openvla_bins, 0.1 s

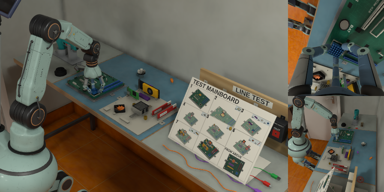R -265 -34 2112, 0 84 55, 73 -38 57, 35, tips 0 -24 146, 23 13 147, -24 13 147. Base. Camera 1148, 0 -84 -54

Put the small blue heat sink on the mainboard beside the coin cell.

128 128 129 128 127 126 37 128 128 128 128 128 128 128 128 128 128 128 128
